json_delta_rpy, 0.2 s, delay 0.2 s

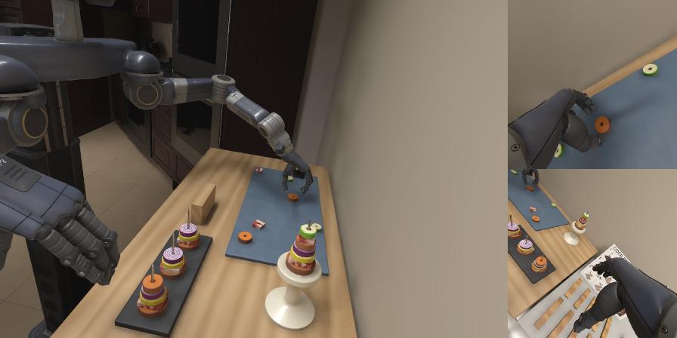R 443 -432 273, -1 1 -100, 88 48 0, 96, tips 15 -12 123, 21 106 124, 4 106 125, -13 107 122, -28 104 102. L 614 321 61, 0 0 -100, -95 -32 0, 46, tips 15 -16 125, 24 -78 126, 6 -77 126, -10 -40 66, -22 -39 60. Base. Camera 717 -625 542, -24 88 -42, 94 32 12

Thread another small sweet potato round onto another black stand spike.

{"left": {"position": {"x": 0.4, "y": -0.1, "z": -5.3}, "grip": 0.46, "thumb": {"thumb_x": 0.0, "thumb_y": -3.0, "thumb_z": 0.0}, "index": {"index_x": 0.0, "index_y": 3.5, "index_z": -0.1}, "middle": {"middle_x": 0.0, "middle_y": 2.9, "middle_z": 0.0}}}
